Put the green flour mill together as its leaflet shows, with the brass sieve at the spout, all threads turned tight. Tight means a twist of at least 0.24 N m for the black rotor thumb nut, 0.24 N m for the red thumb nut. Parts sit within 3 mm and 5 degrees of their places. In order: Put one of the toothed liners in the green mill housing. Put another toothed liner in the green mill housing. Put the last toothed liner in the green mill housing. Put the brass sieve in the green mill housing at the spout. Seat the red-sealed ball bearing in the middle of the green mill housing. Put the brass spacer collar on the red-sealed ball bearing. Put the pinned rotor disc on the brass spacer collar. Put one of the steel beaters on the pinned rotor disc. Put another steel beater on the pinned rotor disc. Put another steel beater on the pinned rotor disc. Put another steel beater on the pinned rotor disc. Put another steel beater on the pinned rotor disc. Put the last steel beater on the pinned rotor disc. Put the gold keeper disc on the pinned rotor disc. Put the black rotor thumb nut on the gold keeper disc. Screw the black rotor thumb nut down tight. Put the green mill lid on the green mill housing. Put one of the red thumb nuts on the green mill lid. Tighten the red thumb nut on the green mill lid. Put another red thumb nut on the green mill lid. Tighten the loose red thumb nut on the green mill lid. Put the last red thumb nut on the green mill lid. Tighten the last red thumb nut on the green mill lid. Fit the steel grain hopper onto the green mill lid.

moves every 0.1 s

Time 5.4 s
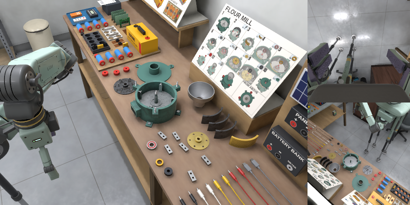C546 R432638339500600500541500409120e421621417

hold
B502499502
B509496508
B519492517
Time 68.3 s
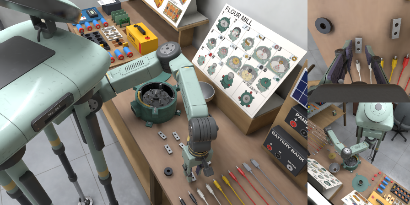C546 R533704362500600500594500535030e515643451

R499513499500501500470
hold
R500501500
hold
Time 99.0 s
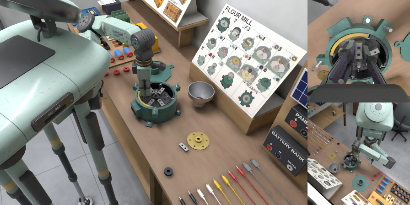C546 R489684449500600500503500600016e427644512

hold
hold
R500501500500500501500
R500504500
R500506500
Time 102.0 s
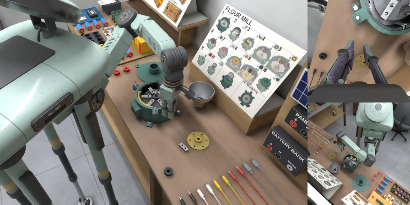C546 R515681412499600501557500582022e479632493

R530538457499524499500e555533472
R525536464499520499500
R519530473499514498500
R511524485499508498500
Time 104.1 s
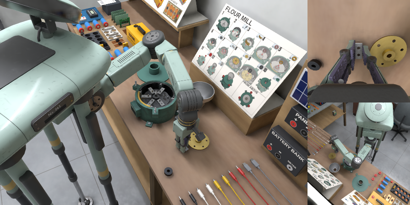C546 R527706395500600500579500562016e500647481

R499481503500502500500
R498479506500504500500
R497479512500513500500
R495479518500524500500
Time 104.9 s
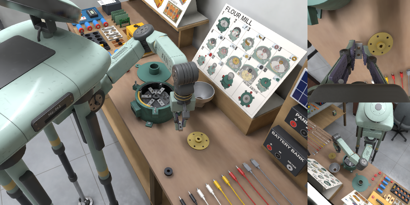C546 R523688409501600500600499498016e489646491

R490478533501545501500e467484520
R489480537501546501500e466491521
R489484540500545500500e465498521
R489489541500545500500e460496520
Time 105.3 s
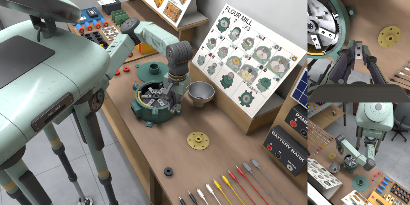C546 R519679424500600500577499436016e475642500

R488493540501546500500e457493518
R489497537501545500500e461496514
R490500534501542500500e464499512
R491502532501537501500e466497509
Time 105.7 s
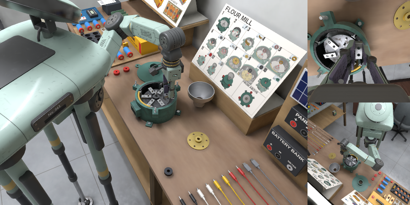C546 R514677441501600500523500403016e457641507

R493505524501526501500e471494506
R496509515500514500500e482500504
R498514507500506500500
R500516502
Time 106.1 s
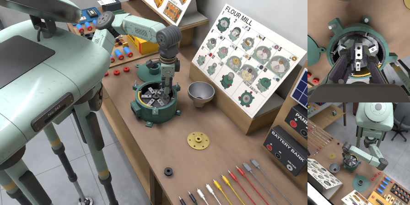C546 R512681448500600500497500400016e449641510

R500510500
hold
hold
hold
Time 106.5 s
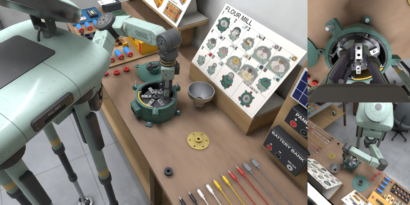C546 R512684448500600500497500400016e449643510

R501502500
R502504501
R501506501
R500507500
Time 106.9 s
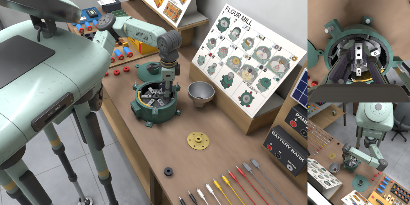C546 R512685449500600500497500400016e449644510

R500508500
R500508500
hold
R500501500
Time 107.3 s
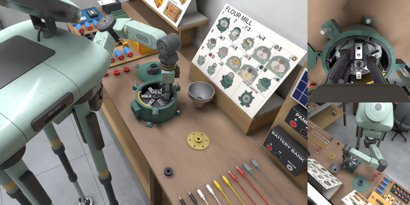C546 R512688449500600500497500400016e449645511

hold
hold
R500504500
R500507500500500500510
R500506500500500500506
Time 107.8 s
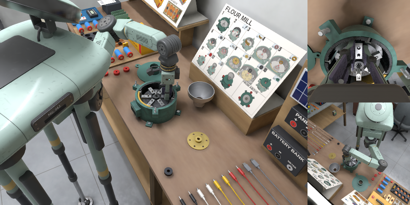C546 R512690449500600500497500400016e449646511

R500502500
hold
hold
hold
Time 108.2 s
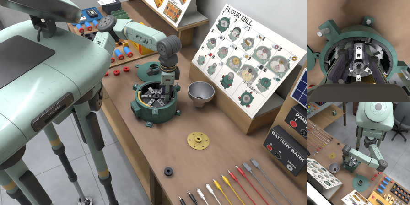C546 R512691449500600500497500400022e449646511

R500499500
R500492500
R500482500
R501471499
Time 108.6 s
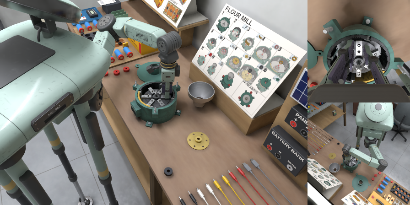C546 R512685449500600500497500400022e449644511

R503467495500501500518
R510474486500504500500
R518488474500509500500
R526503463501512500500e543490482
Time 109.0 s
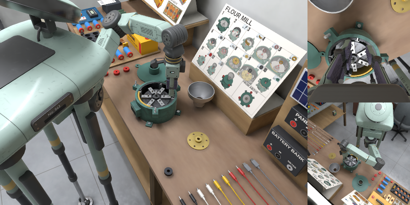C546 R518677441500600500488500401037e457639507

R532513454500514500500e552494477
R534520452500516500500
R535525451500517500500
R533526452499518499500
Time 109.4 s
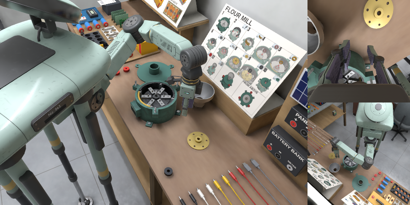C546 R532685420499600501465500406040e480638495

R533526452499518499500
R528524459499515499500
R522522468499511499500
R513520481
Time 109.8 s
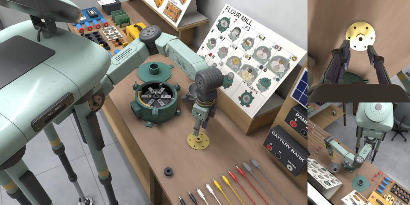C546 R542694405499600500448500415040e497643483

R506518492
R502511499500500499500
hold
hold
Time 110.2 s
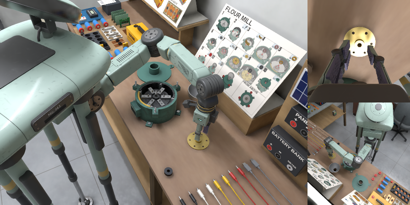C546 R544699403500600500447500415040e499645481

hold
R499507499500501500500
R498515498
R498519499499501500500
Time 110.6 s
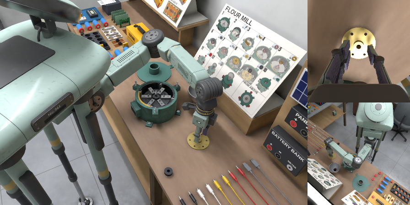C546 R543703403500600500446500416040e499647481

R500517500499501500460
R500510500500500500500
hold
hold
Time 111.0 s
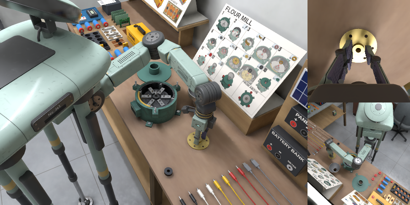C546 R543706403500600500446500416027e499649482

hold
hold
R500499500
R500493500
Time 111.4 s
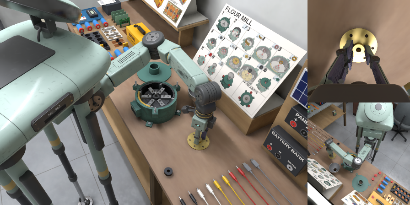C546 R543706403500600500446500416026e499649482

R500484501
R497477503500499500500
R493473507500496500500
R486471515500490500500
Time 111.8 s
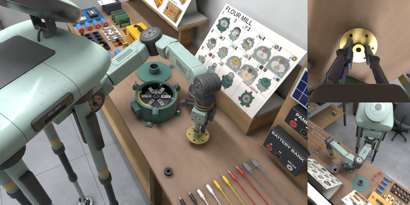C546 R541696405500600500450500414026e497645483

R479468523500483500500
R473465529500477500500
R469463533500473501500e458475523
R466464536500472501500e451474523
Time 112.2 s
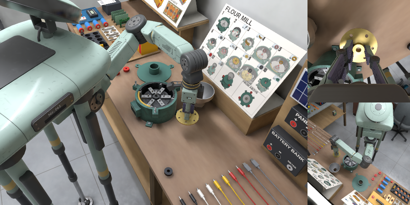C546 R529681418501600500483500401026e483636492

R464468538500473501500
R462476540500474501500
R461484543500474501500
R460492543500474501500
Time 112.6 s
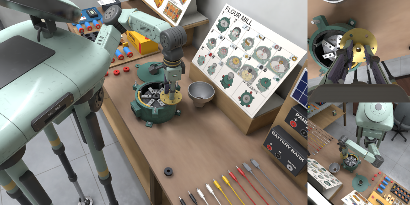C546 R513672436501600499522499402026e459631502

R462497540500474501500
R470502532501479501500
R478505524501486501500e463504506
R488510514500493501500e479505504
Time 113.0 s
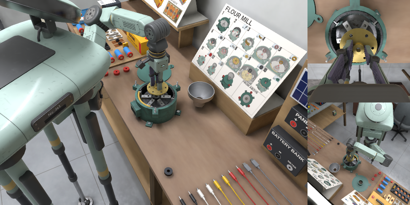C546 R501674448501600500547500412026e437633508

R495512506e491506503
R498509501
hold
R500499500
hold
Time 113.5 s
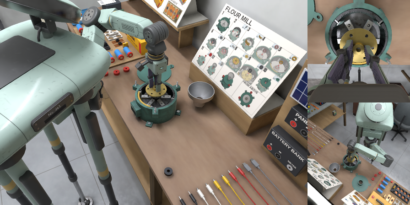C546 R500677449500600500547500412026e435635509

hold
R500501500
R500504500
R500506500
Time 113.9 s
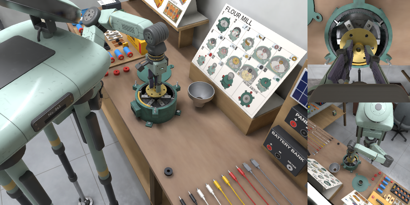C546 R500678449500600500547500412026e435635509

R500508501
R499508502498500499500
R499507502495500498500
R499505502496500498500
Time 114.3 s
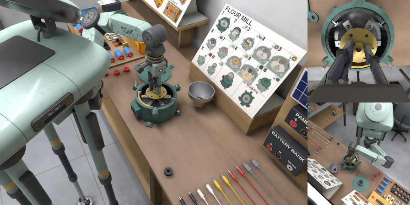C546 R500682449502600495547495412026e433639510

R499505501
R500505501
R500505501
R500503500503500501500
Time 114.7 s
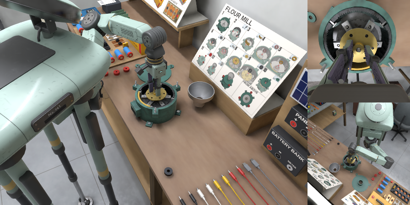C546 R500684449502600495547495412026e433641511

R501502500505500502500
R501503500504500502500
R500504500502500501500
R500504500
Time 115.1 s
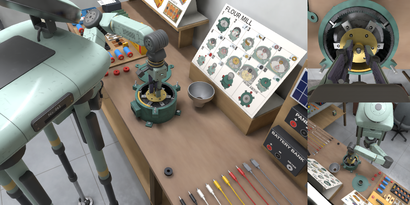C546 R500685449500600500547500412026e435639510

R500504500
hold
hold
hold
R500500500500500500512
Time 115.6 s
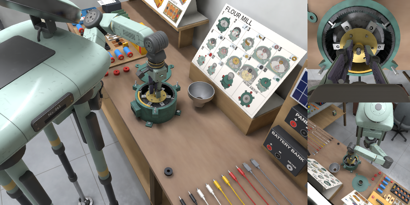C546 R500686449500600500547500412026e435639510

hold
hold
hold
hold
hold
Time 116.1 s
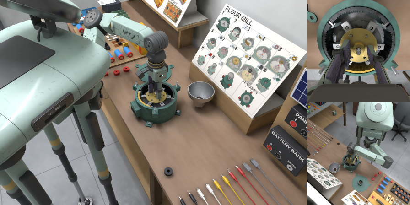C546 R500686449500600500547500412038e435639510

R500496500
R500488500
R501480498500500500508
R501475494500499500500
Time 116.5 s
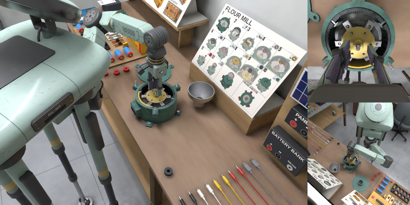C546 R501680448500600500547500412043e436637510

R502477483500497500500
R504485467500493500500e526481489
R507491453500489500500e543484487
R508494444499485500500e560493483
